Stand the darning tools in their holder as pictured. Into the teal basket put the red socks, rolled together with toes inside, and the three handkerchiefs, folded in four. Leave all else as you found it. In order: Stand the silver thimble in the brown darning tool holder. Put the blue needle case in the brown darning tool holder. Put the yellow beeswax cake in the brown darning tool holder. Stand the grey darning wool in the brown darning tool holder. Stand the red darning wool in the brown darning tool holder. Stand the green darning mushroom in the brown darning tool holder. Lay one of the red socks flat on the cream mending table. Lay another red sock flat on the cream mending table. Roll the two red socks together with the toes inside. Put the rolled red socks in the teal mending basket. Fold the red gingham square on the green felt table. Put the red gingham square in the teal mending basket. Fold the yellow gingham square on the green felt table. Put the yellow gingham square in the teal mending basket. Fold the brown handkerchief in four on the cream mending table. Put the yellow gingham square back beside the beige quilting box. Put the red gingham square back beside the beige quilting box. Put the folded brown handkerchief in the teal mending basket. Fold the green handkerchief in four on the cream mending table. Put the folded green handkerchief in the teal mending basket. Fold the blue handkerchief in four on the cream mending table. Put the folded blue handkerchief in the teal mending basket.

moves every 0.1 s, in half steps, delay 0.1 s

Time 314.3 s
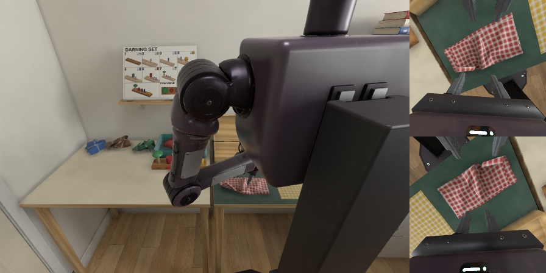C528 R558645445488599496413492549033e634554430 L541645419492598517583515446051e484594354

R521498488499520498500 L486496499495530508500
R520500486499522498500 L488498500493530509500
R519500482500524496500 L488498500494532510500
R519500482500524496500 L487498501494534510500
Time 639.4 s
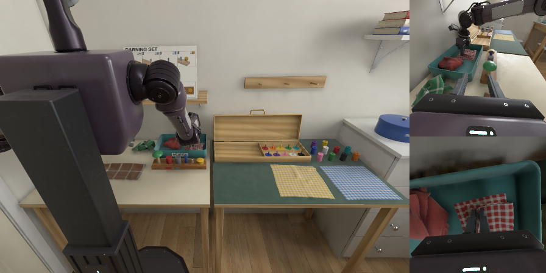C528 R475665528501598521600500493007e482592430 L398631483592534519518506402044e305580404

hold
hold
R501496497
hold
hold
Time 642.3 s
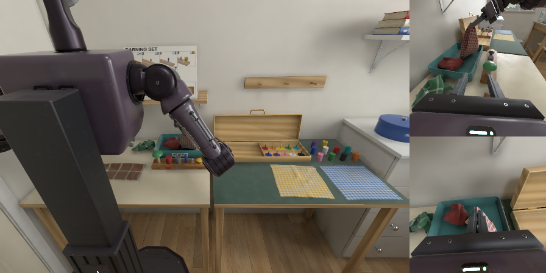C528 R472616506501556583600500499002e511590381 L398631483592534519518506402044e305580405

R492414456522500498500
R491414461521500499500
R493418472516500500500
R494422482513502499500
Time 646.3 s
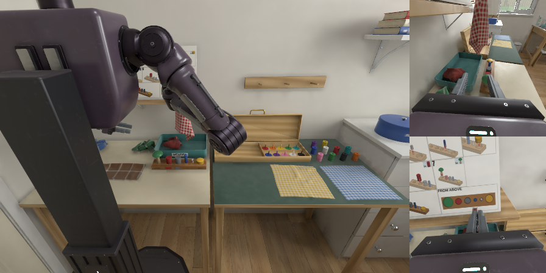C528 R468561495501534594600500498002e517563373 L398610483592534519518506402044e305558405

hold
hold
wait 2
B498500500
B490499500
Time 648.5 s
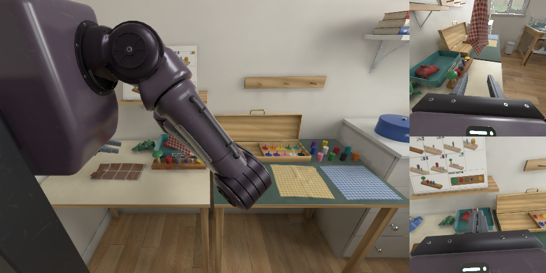C528 R472562448502535594600500498002e520563325 L401610436592534519517506402044e308559357

hold
hold
hold
hold
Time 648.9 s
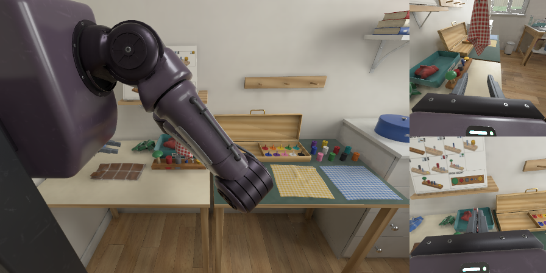C528 R472561446502534594600500498002e521563324 L401610434592534519518507402044e308558357

hold
hold
hold
hold
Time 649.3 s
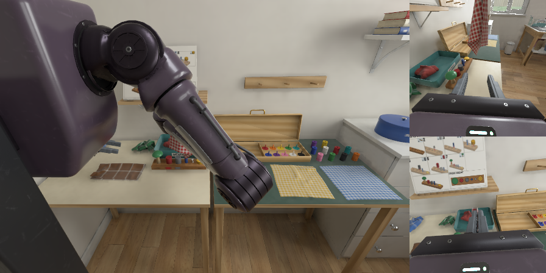C528 R472561447502534594600500498002e521563324 L401610434592534519517506402044e308558357

hold
hold
R499498498500494500500
R496498498500488500500
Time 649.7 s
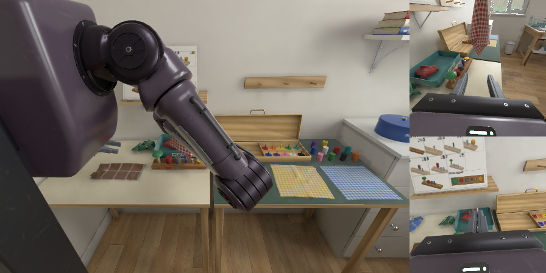C528 R472561447501534594600500499002e521563324 L401610435592534519518506402044e308558357

R495498499500482500500
R493500500500480500500
R491500501500478500500
R489500502500474500500
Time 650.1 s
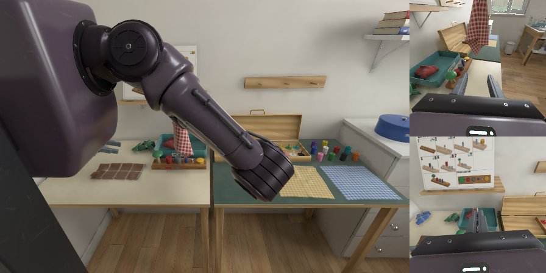C528 R471561447489534593599500512002e528554323 L402610434592534519517506402044e308558357

R488500503500472500500
R487500501500470500500e535454516
R487498501500468500500e532456518
R488498503500468500500e527464521
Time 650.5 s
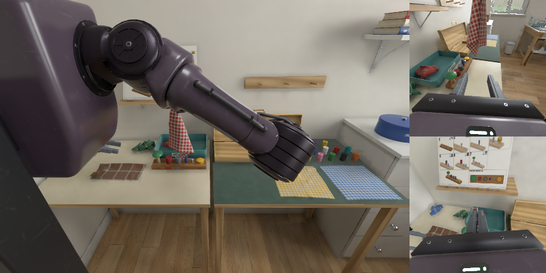C528 R468561448469534589594500533002e536545325 L402610435592534519517506402044e308558357

R488498503500468500500e521468525
R486498504500466500500
R485498502500466500500
R487500501500466500500
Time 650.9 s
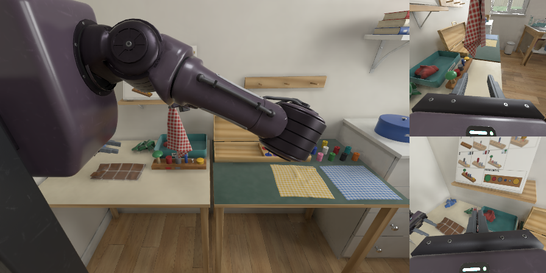C528 R465561450448534578583500555002e541537330 L402610435592534519518506402044e308558357

R487498501500466500500
R488498503500468500500
R488498503500470500500
R489498502500470500500
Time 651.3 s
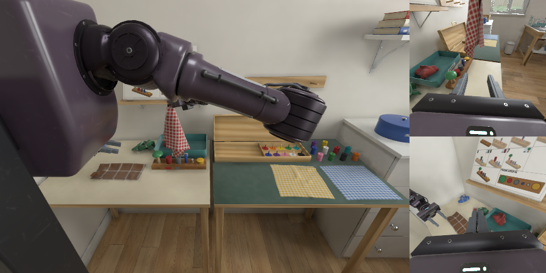C528 R463561451431535563567500574002e544532337 L402610435592534519518506402044e308558357

R491498501500472500500
R490498499500474500500
R490498499500476500500
R490498499500478500500
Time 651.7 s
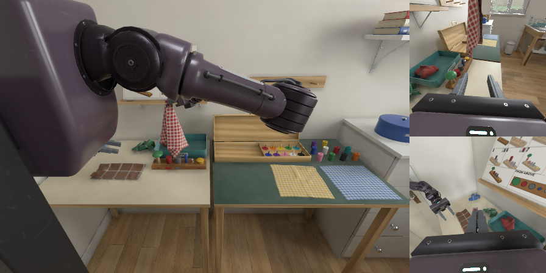C528 R461561451419534547551500586002e545532346 L402610435592534519518506402044e308558357

R491498501500482500500
R495500499500486500500
R496500498
hold
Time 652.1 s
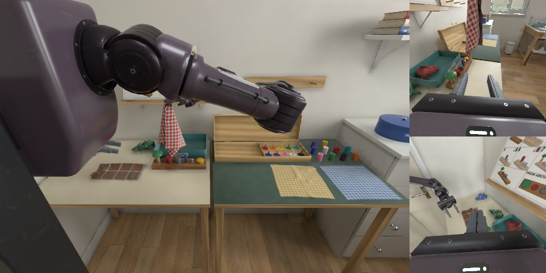C528 R459561452414534537539501592002e543535352 L402610435592534519518506402044e308558357

hold
hold
hold
hold
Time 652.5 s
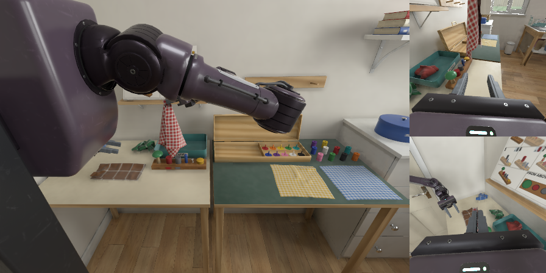C528 R459561452414534537539500592002e543535353 L402610434592534519517506402044e308558356

hold
hold
hold
hold
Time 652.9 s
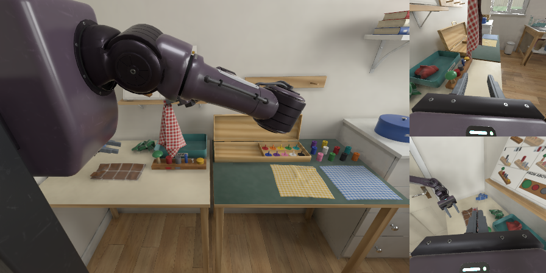C528 R459561452414534537540500592002e543535353 L402610435592534519517506402044e308558357

hold
hold
hold
hold
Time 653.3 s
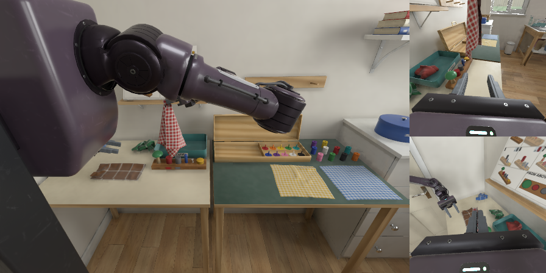C528 R459561452414534537540500592002e543535353 L402610435592534519517506402044e308558357

hold
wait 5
L506498499500500500503
L515498498499500498497
L527498498500498496500
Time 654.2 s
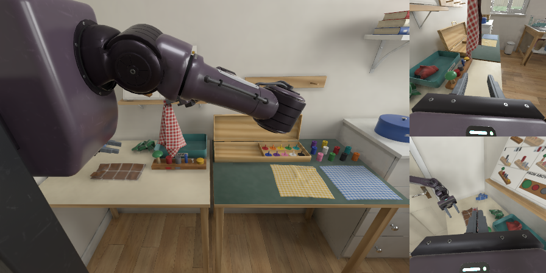C528 R459561452414534537540500592002e543535353 L403610435592534519517506402044e309558357

L538498501500498496493
L549498501500498496500
L556496504500498496488
L562496503499498494500
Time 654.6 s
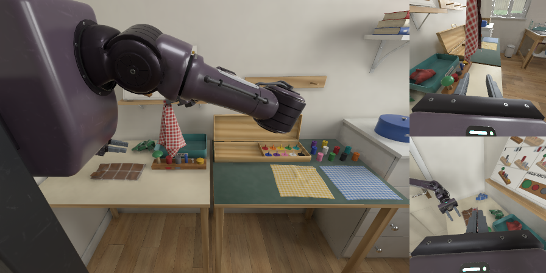C528 R459561452414534537540500592002e543535353 L412610435593531520519505402035e313562358

L567498503498498492497
L567498503498498492500
L567496503499498494497
L563496505499498494500
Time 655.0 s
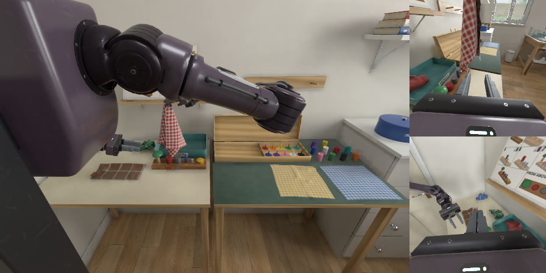C528 R459561452414534537540500592002e543535353 L427610436594526520520502402029e321568360

L558498503499496494500
L549498501500496496500
L541498499500498496500
L528496500
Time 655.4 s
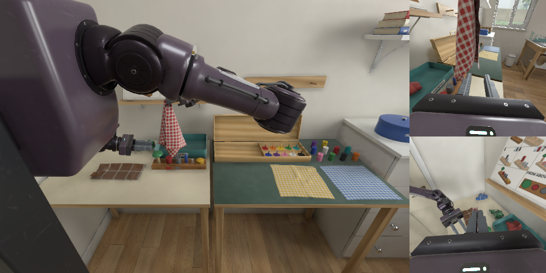C528 R459561452414534537540500592002e543535353 L439609437595522522522501403029e330572362

L516498500499500498503
L506498499
hold
L497498499502500499497
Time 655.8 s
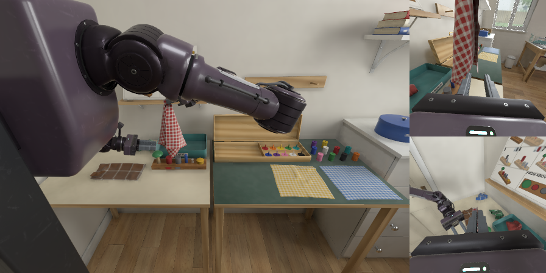C528 R459561452414534537540500592002e543535353 L443609438595521522523500403032e333573363

hold
L498498497
hold
hold
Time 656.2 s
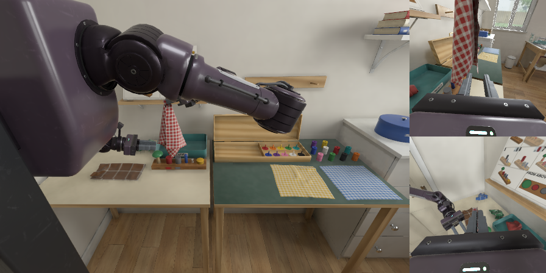C528 R459561452414534537540500592002e543535353 L443609438595521522522500403026e333573363

hold
hold
hold
L495498499
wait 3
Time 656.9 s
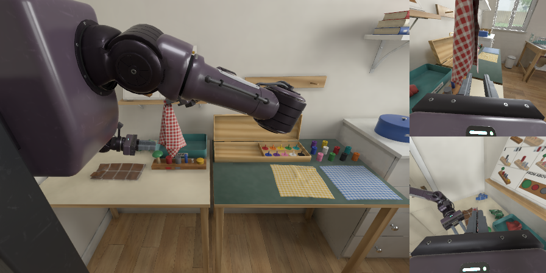C528 R459561452414534537540500592002e543535353 L442609438595521522523500403026e333573363

L515500503500500500494
L536502509
L551506512
L558512512500500500504
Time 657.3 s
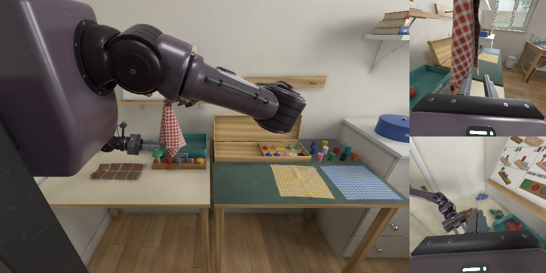C528 R459561452414534537540500592002e543535353 L448610439595521522522500403023e336574365

L553510511
L539508507
L517504501
hold
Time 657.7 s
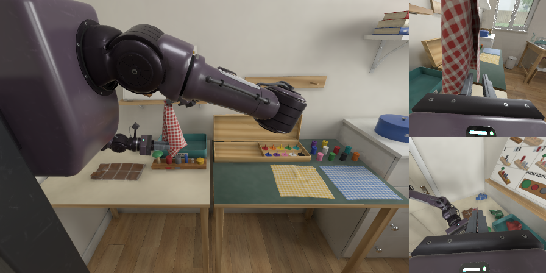C528 R459562452414534537540501592002e543535353 L459612442595521522522500403020e345575370

L496498498
hold
L499498498
hold
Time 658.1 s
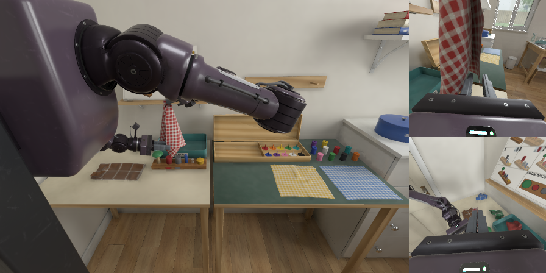C528 R459561452414534537540500592002e543535353 L458612442595521522523500403020e346575370

hold
hold
hold
hold
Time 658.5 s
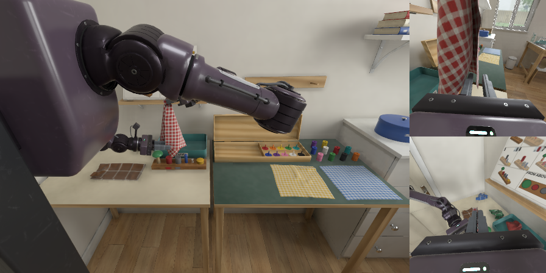C528 R459561452414534537540500592002e543535353 L459612442595521522523500403020e346575370

hold
hold
hold
hold
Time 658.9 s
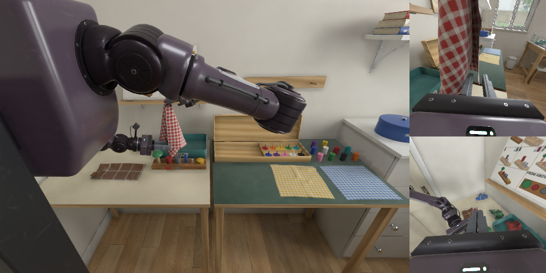C528 R459561452414534537540500592002e543535353 L459612442595521522523500403020e346575370

hold
hold
hold
hold
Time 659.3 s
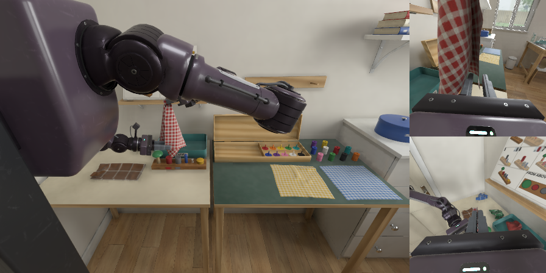C528 R459561452414534537540500592002e543535353 L459612442595521522523500403020e346575370

hold
hold
hold
hold
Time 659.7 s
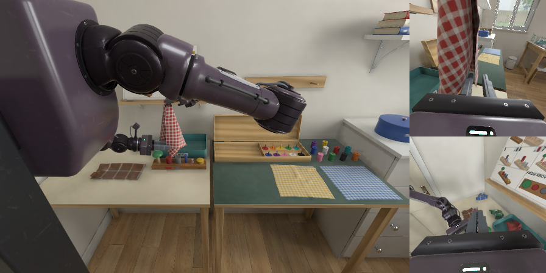C528 R459561452414534537540500592002e543535353 L459612442595521522523500403020e346575370

hold
hold
hold
hold
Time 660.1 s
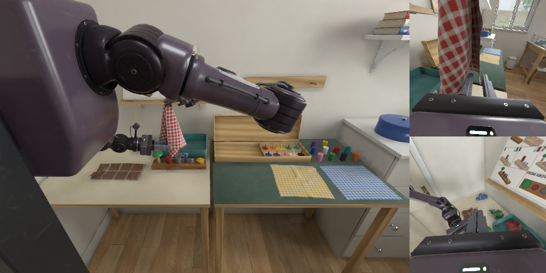C528 R459561452414534537540500592002e543535353 L459612442595521522523500403020e346575370

hold
hold
hold
hold
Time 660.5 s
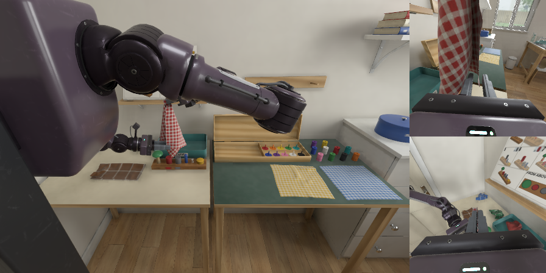C528 R459561452414534537540500592002e543535353 L459612442595521522523500403020e346575370

hold
hold
hold
hold
L505502501
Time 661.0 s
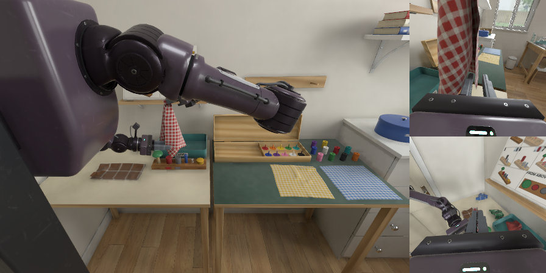C528 R459561452414534537540500592002e543535353 L459612442595521522523500403020e346575370

L512504505500500500480
L509502504
hold
hold
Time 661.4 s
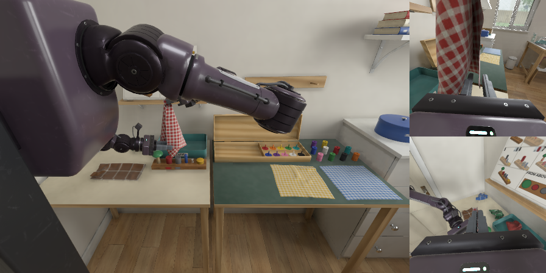C528 R459562452414534537540500592002e543535353 L461613443595521522522500403020e348575372

hold
hold
L498498497
hold
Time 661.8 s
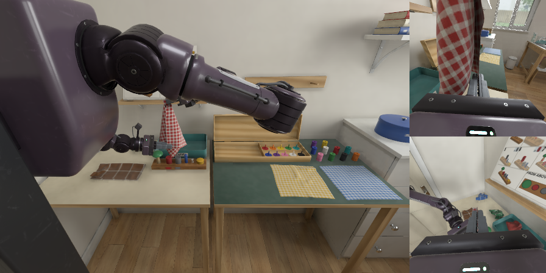C528 R459561452414534537540500592002e543535353 L460613443595521522523500403002e348575371

hold
hold
hold
hold
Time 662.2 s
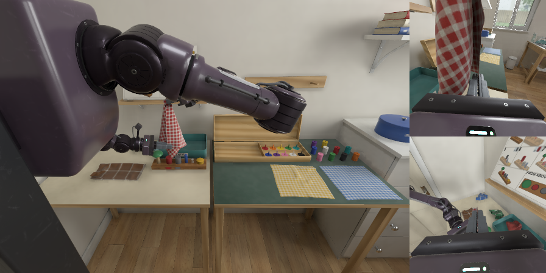C528 R459561452414534537540500592002e543535353 L461613443595521522523500403002e348575371

hold
hold
hold
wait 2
R498500497499514498500
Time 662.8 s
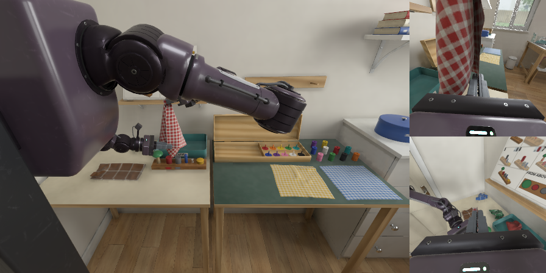C528 R459561452414534537540500592002e543535353 L461613443595521522523500403002e348575371

R498500497499528498500 L497496499
R497500495499534498500 L496494498
R497500495499534498500 L496494498
R498502497498534497500e506488475 L492496498501500502500
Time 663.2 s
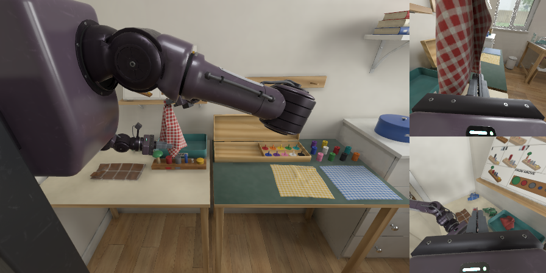C528 R459562452423536553557501582002e544533347 L460612443595521522522500403002e348575371

R501504497498536497500 L488498500501500506500
R501504497499536498500 L484500500501500509500
R500506496499534498500 L478498499502500511500
R500504496498534497500 L476500498502498511500
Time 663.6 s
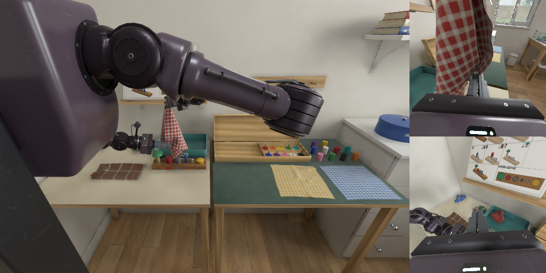C528 R460563452440538571577501564002e545531341 L458612443594525522523502403002e346575371

R500506496495534496500 L473500497503498512500
R502508496494534497500 L471500498504500514500
R502508496492534498500 L470500501502500515500
R501510497492534498500 L470498501502498515500
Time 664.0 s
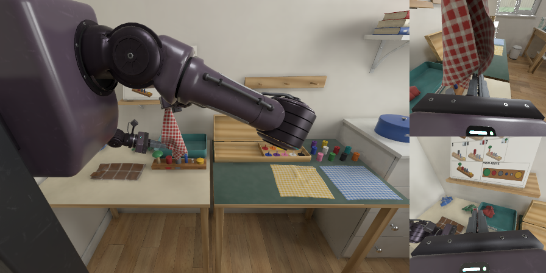C528 R460565452461542582591501542002e542538340 L452613443591534524523506403002e341574371

R501510497492534498500 L468498500503498517500
R501512497491532496500 L465500500504500519500
R501512497492532495500 L465498500503500517500
R501512497494532497500e473534537 L465498500503498517500
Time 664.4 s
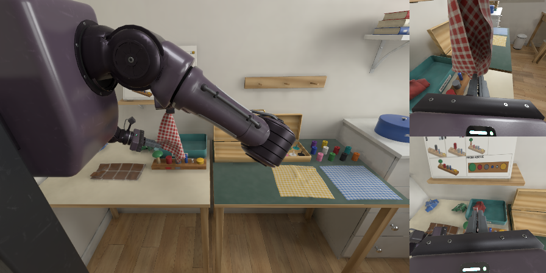C528 R461567452483548586598501519002e536550342 L445613444585546525523511403002e336572371

R500512496492532498500e490508562 L468496500504498519500
R500516496489530502500e497492581 L466496501502500520500
R501518495487530505500e496482588 L466496501502500520500
R501520495485530506500e491482584 L464496502503498521500
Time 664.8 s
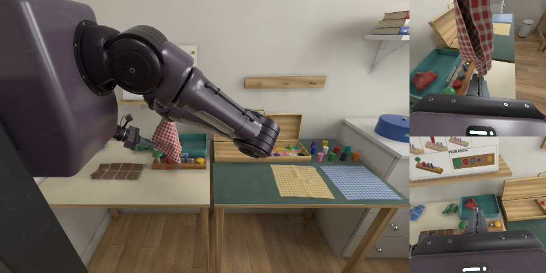C528 R461571451503555584600502495002e533552353 L438612444578557527522516404002e331570372

R499520494486530508500 L463494501504498523500
R497520495486530508500 L462492499503498521500
R494520494484530509500 L462492499503500521500
R493522492484530509500 L463494501504500523500
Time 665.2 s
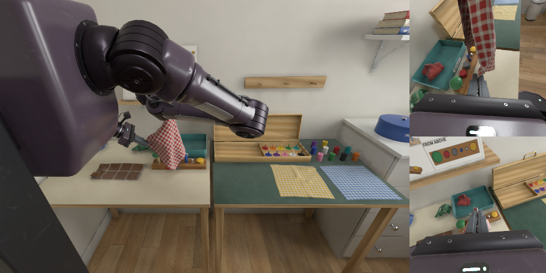C528 R462576451518564575596506472002e531548369 L430611445567568530520522404002e327567373

R496522493484530509500 L466492501504498523500
R497522495488530512500 L467490503503498521500
R494524494490528515500 L467490503503498521500
R494524494494528517500 L469490502503498521500
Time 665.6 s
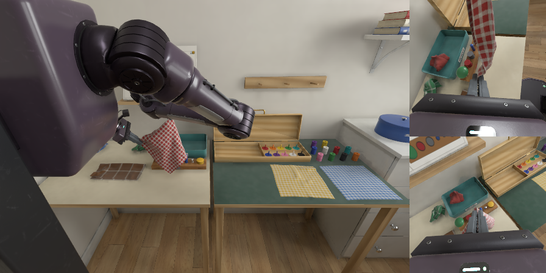C528 R461581450528573563586510450002e524552376 L422610446555577532517528405002e325564376

R494524494495528519500 L469490499503498521500
R494524494498528520500 L470488501503500521500
R494524494499526522500 L472488503503500521500
R495524496499526522500 L473488502503498521500
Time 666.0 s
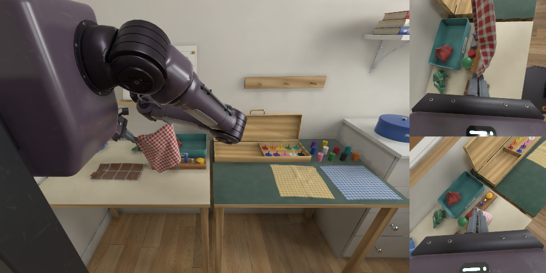C528 R459587450529579554572520433002e518557377 L416607447542584535513533406002e324561380

R494524494499528522500 L475488501503498521500
R492522495499526522500 L477490500502498520500
R492522495499526522500 L478490502502500520500
R492522495499526522500 L478488502503500517500
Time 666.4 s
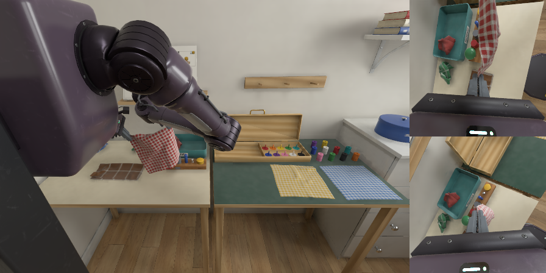C528 R458592449525585547553529420002e514561375 L410605447528589537509536407002e326560384

R492520495500526523500 L480488502503498517500e510484529
R494518494502526522500 L482488501502498515500e509478532
R494518494502524522500 L484490500502500515500e508478530
R494516497502524522500 L487490501501500513500e505474532
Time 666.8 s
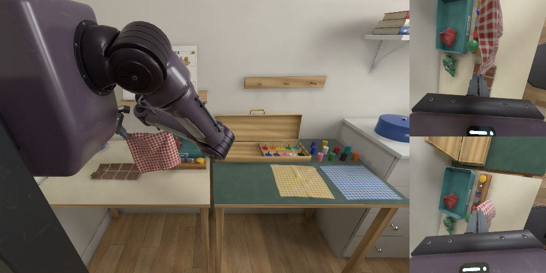C528 R457597449519588543530537412002e509566371 L406603448517590539505539408002e328556390

R492516495503524524500 L487490501503498512500e501464537
R494512497503524524500 L487490501502498511500e498456536
R495512496500526523500 L487492498501500509500e496454533
R498506497500518516500 L492494498501500506500e497466523
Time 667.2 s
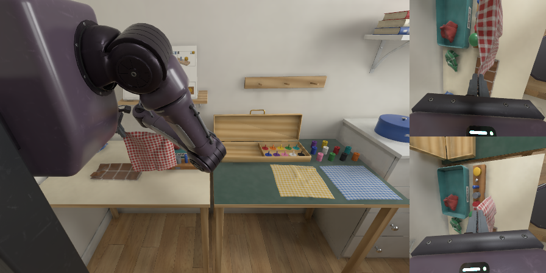C528 R455600449510591541506541409002e502573365 L403601449509591540502540409002e328549397

L496498498
hold
hold
hold
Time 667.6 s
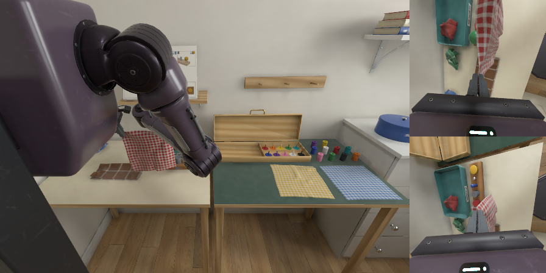C528 R455601448507591541499541409002e499574363 L402601449507591541502541409002e327545400

hold
L501498497
L503498498
hold
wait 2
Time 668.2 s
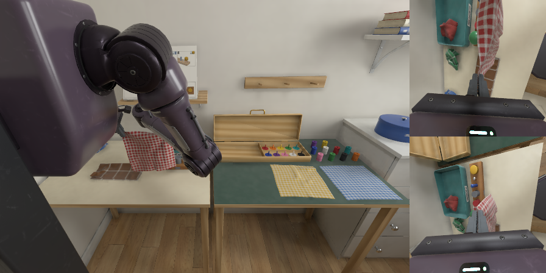C528 R455601448508591541499541409002e499574363 L403601449507591541502541409002e328545400

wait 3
B500498500
B500492500
B500484500
B499477500
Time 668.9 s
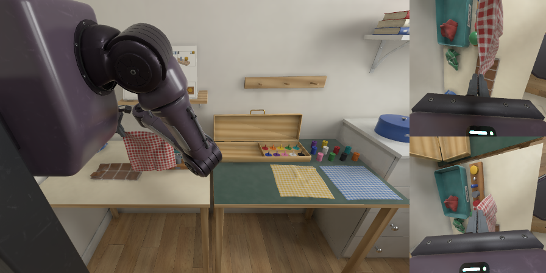C528 R456601448508591541499541409002e500574363 L403601449507591541502541409002e329545400

R510500497 B499470500
B499464500
B499458500
B499453499
